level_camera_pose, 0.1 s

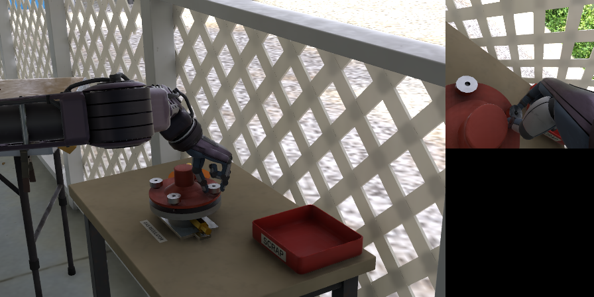R -32 529 1156, 0 100 0, 95 0 33, 8, tips 17 26 104, 12 55 105, 6 37 54, -8 33 49, -18 33 44. Base. Camera 613, -1 36 93, 100 3 0
R492632539500600500595500533008t500500500i500500500m500500500r500500500l500500500 B500500500

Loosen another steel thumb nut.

R492632539500600500588500547000t501539477i510457471m500501498r499501499l500501499
